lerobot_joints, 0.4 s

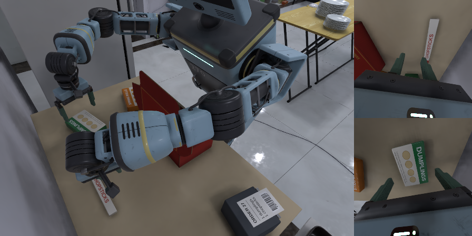R joints 128 30 -100 77 -83 86 -58, 606 -188 107, 0 0 -100, 96 26 0, 110. L joints 133 16 -119 49 135 -84 101, 635 148 121, -21 -26 -94, 96 -26 -15, 42. Torso joints 351. Base. Camera 698 527 684, -46 -55 -70, -79 61 3
{"right_j1.pos": 128.2, "right_j2.pos": 29.7, "right_j3.pos": -99.5, "right_j4.pos": 77.4, "right_j5.pos": -82.6, "right_j6.pos": 85.8, "right_j7.pos": -58.3, "right_grip.pos": 100, "left_j1.pos": 133.5, "left_j2.pos": 16.2, "left_j3.pos": -118.8, "left_j4.pos": 49.0, "left_j5.pos": 135.5, "left_j6.pos": -84.2, "left_j7.pos": 100.9, "left_grip.pos": 39, "t1.pos": 350.9, "forward.pos": 0.0, "left.pos": 0.0, "turn_left.pos": 0.0}

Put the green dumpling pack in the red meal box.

{"right_j1.pos": 128.1, "right_j2.pos": 29.8, "right_j3.pos": -99.5, "right_j4.pos": 77.5, "right_j5.pos": -82.7, "right_j6.pos": 85.6, "right_j7.pos": -58.2, "right_grip.pos": 100, "left_j1.pos": 130.7, "left_j2.pos": 14.9, "left_j3.pos": -117.9, "left_j4.pos": 49.2, "left_j5.pos": 132.7, "left_j6.pos": -69.8, "left_j7.pos": 110.6, "left_grip.pos": 39, "t1.pos": 350.9, "forward.pos": -0.1, "left.pos": 0.1, "turn_left.pos": 0.0}
